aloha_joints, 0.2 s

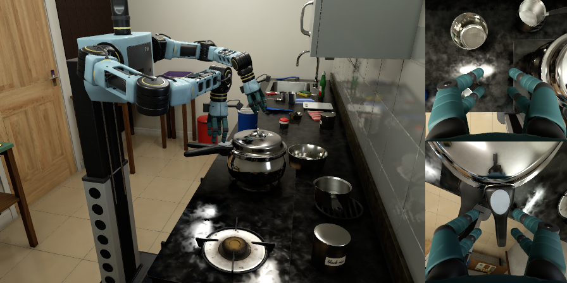R joints 75 29 -83 102 79 -96 135, 431 -74 303, -5 -4 -100, 44 -90 1, 54, tips 19 -35 131, 19 35 131, -19 34 131, -19 -35 131. L joints 76 55 -82 106 63 -73 142, 555 228 325, 40 -1 -91, -2 -100 0, 40, tips 19 28 131, 19 -28 131, -19 -29 131, -19 28 131. Torso joints 927. Base. Camera 697 -1137 735, -24 89 -38, 97 25 -1
[1.334, 0.964, -1.432, 1.846, 1.103, -1.282, 2.475, 0.36, 0.019, 0.028, 0.131, 0.019, -0.028, 0.131, -0.019, -0.029, 0.131, -0.019, 0.028, 0.131, 1.315, 0.513, -1.441, 1.781, 1.385, -1.670, 2.363, 0.48, 0.019, -0.035, 0.131, 0.019, 0.035, 0.131, -0.019, 0.034, 0.131, -0.019, -0.035, 0.131, 0.927, 0.000, 0.000, 0.000]

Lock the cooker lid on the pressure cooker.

[1.334, 0.963, -1.432, 1.845, 1.102, -1.282, 2.475, 0.36, 0.019, 0.029, 0.131, 0.019, -0.029, 0.130, -0.019, -0.029, 0.131, -0.019, 0.028, 0.131, 1.281, 0.621, -1.455, 2.035, 1.211, -1.573, 2.557, 0.50, 0.019, -0.036, 0.131, 0.019, 0.035, 0.131, -0.019, 0.035, 0.131, -0.019, -0.035, 0.131, 0.927, 0.000, 0.000, 0.000]
